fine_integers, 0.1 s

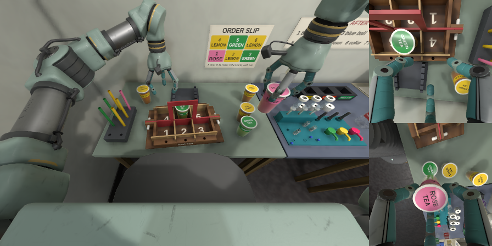R 408 -293 252, 0 0 -100, 77 -63 0, 53, tips 0 -35 146, 30 17 146, -30 17 146. L 545 90 159, -13 -3 -99, -58 81 6, 78, tips 0 47 147, 41 -24 147, -41 -23 147. Base. Head 0 54. Camera 99 -1 512, 58 0 -81, 0 -100 0
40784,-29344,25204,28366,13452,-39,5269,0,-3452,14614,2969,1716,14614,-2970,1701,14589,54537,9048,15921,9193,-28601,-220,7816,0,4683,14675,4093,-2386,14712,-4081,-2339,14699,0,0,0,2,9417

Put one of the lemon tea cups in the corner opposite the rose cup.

39270,-23124,27838,28387,13464,-52,3785,0,-2411,14347,1658,914,14169,-1660,903,14138,58065,14607,15771,9196,-28605,-326,7796,0,4708,14677,4095,-2375,14719,-4066,-2342,14706,-11,7,0,0,9416
